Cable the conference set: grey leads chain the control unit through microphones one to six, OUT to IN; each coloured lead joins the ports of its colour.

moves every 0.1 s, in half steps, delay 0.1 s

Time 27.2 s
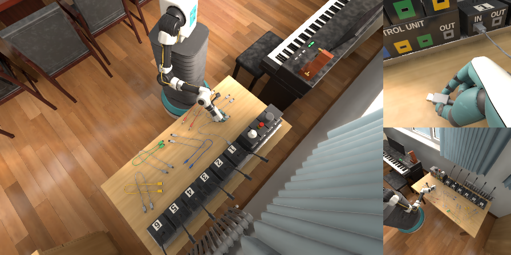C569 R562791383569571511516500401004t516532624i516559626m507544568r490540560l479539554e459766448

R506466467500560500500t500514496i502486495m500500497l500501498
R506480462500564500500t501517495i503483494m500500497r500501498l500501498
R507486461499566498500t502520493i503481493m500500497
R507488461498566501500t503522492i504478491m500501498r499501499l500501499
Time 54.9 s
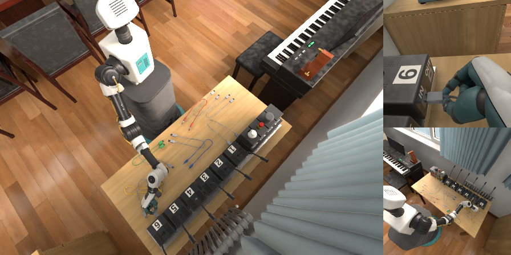C569 R450787233535572440414499449000t509544621i515561625m507545563r490542556l478542551e415754343

hold
R527494482
R530494482
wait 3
R524494485
R521496487
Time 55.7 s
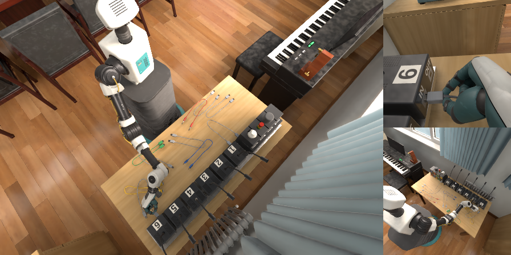C569 R450787233535572440414499449000t509544621i515561625m507545563r490542556l478542551e415754343

R526496489
R528494489
R528494483
R528492478
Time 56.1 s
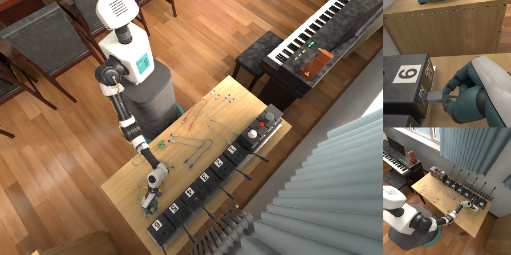C569 R450787233535572440414499449000t509544621i515561626m507545563r490542556l478542551e415754343

R534492480
R538492482
R540492481
R536492479
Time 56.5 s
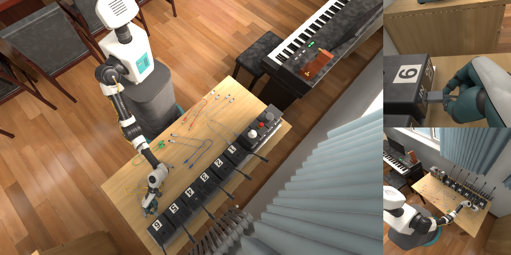C569 R451787233534572440414499449000t509545621i515562626m507545563r490542556l478542551e416753343

R534492478
hold
hold
R521494485497496497500t505502499i502487496r500501500
R507494490499498499500t502501500i501495499
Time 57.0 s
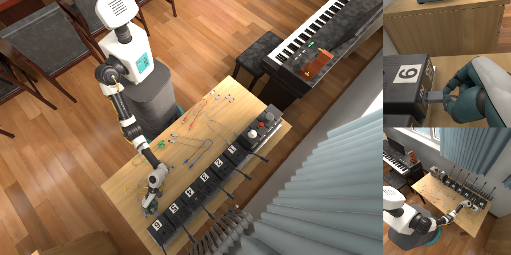C569 R451787233534572440414499450000t509545620i515562626m507545563r490542556l478542551e416753342

R500496494t500499500i500501500r500499500
R497496497500498500500t500497500i500503500r500499500
R499498499t500495500i499506500
Rt504485503i500508500m500499505r500499502l501498502
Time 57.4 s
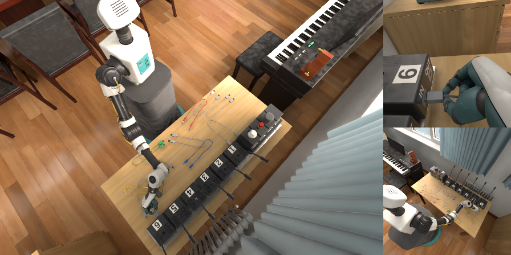C569 R450787233534573440414499450000t508543620i515565625m507545563r490542557l478542551e414754343

R500498500499494499500t506481504i500507500m500499504r500499506l500499503
R500496503499490499500t509479505i500501500m499498507l500498506
R496494504499482499500i500498500m499500506
R493494507499476499500t501499501m500500506r500500502l500500503
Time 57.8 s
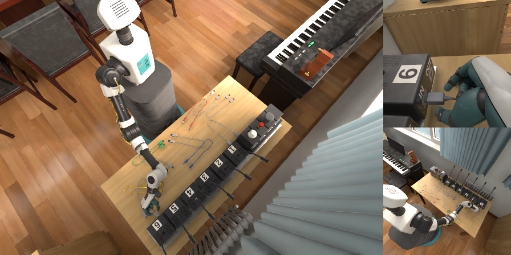C569 R450787233538572442417499445020t516522625i515570625m506543570r490541562l478539557e411755343

R489496506497474497500t499504500m500501503r500500502l501500502
R490496507497476497500m500500502r500500502
R493496504499482499500r500500502
R497496506500486500500m500500501l500500501
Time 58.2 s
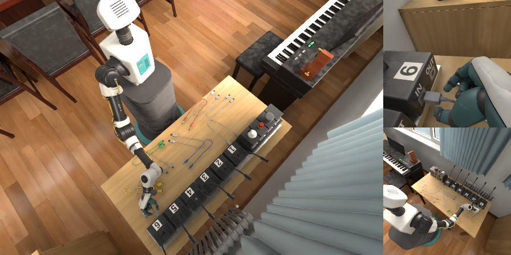C569 R449787234547571448426500433016t515525625i515569625m506543574r490541565l479539559e402757344

Rr500500501
hold
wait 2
Rt500506500i500495500
hold
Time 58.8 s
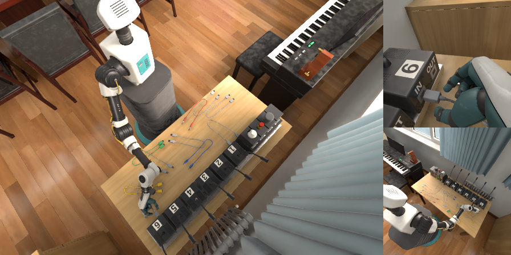C569 R449787234549571450428500430014t515527625i515567625m506543574r490541566l478539560e400757344

Rt500506500i500495500
Rt500505500i501495500
Rt500505500i501495500
Rt500505500i501495500
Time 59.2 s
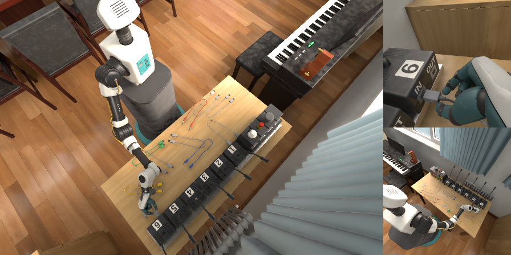C569 R449787234549571449428500430003t515534625i516561626m506543574r490541566l478539560e400757344

Rt500506500i500495500
Rt500501500i500494500
Rt500500499i500493499
Rt501506498i501496498
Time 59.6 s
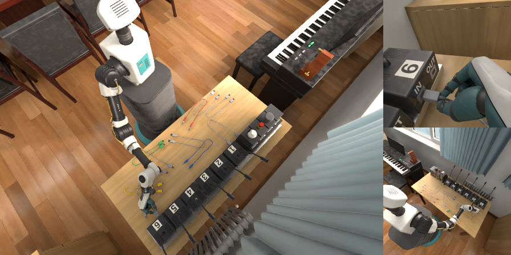C569 R448787234549571449428500430000t515536625i516556626m506543574r490541566l478539560e400757344

Rt501512497i502492497m500500498r500500499l501500499
Rt501517495i502488495m500500497r500500497l501500497
R503494500499504499500t501510497i501492497m500500497
R507492499499510499500t501510497i501490497m500500497r500500497l501500497
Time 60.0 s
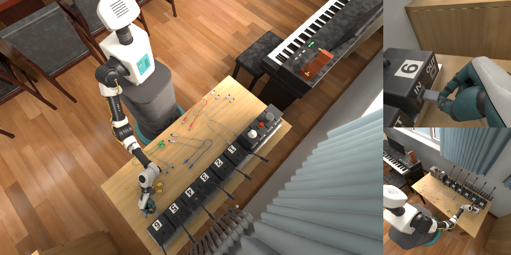C569 R448787234549571449428500431000t514539624i516556626m506543571r490541563l479539557e400757344

R513492496499518499500t501509497i501491497m500500497r500500497
R521492493499524499500t502510497i502490497m500500497l500500498
R526492489499530499500t503511497i502488496m500500497r500500497l500500498
R528492489499532499500t504512496i502486495m500500497l500500498
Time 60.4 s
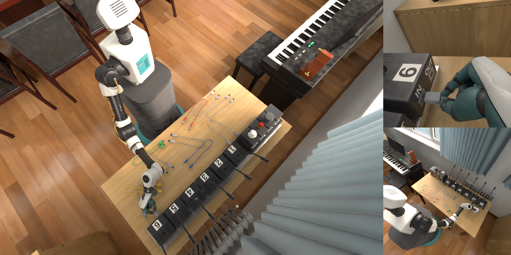C569 R449787233541571442418500442000t511542624i516558626m506543568r490540560l479539554e409756344

R530490488499526499500t506513496i503484494m500500497r500501497l500501498
R528490486499518499500t507512496i503482494m500500497l500501498
R527490485
R526492483m500501498r500501499l500501499
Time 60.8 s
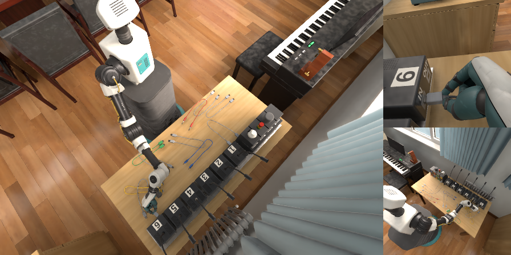C569 R450787233531572438411500455000t508545622i515561627m507544564r490541557l478540552e417753343

Rt508510497
R526492483496498499500
Ri504479493r499501499l500501499
hold
